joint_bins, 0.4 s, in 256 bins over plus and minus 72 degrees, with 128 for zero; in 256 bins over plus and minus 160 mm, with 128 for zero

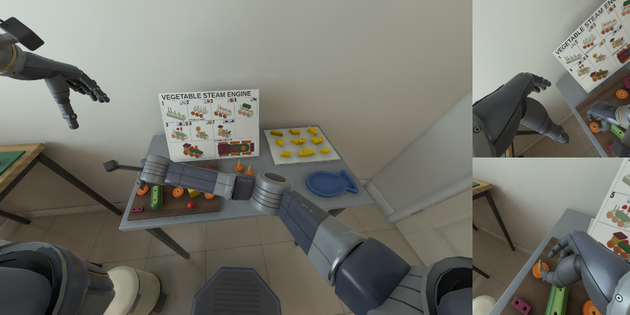R joints -32 65 -64 56 29 -55 81, 422 366 79, -16 50 -85, 95 30 0, 15, tips 15 25 125, 15 69 126, 6 43 74, -10 41 66, -22 39 59. L joints 73 95 -43 91 84 -102 17, 451 386 358, 0 0 -100, -100 0 0, 96, tips 15 12 123, 21 -106 124, 4 -106 125, -13 -107 122, -28 -104 102. Torso joints 579. Base. Camera 112 6 578, 66 2 -75, 3 -100 0

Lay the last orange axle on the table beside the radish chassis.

125 127 128 123 127 132 127 28 128 132 128 128 125 128 128 128 128 128 128 128 128 128 128 128 128 128 128 128 128 128 255 128 128 128 128 128 128 128 128 128 128 128 128 128 128 128 128 128 128 128
